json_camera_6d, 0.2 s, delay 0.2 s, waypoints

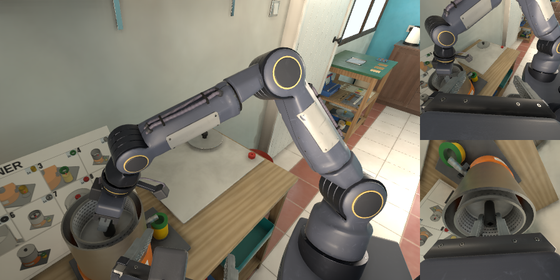R -238 181 538, -43 74 51, 6 59 -80, 26. L -31 156 327, 10 -14 99, 96 28 -6, 110. Base. Camera 689, 5 -81 -59
{"right": {"position": [-0.238, 0.181, 0.538], "rotation": [0.900, 0.313, 0.303, 0.064, 0.593, -0.802], "gripper": 0.026}, "left": {"position": [-0.031, 0.156, 0.327], "rotation": [0.268, -0.950, -0.159, 0.959, 0.279, -0.055], "gripper": 0.110}, "base": [0.000, 0.000, 0.000]}

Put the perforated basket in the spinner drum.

{"right": {"position": [-0.240, 0.200, 0.552], "rotation": [0.902, 0.317, 0.292, 0.055, 0.588, -0.807], "gripper": 0.018}, "left": {"position": [-0.031, 0.156, 0.327], "rotation": [0.269, -0.950, -0.159, 0.958, 0.280, -0.054], "gripper": 0.110}, "base": [0.000, -0.001, 0.001]}
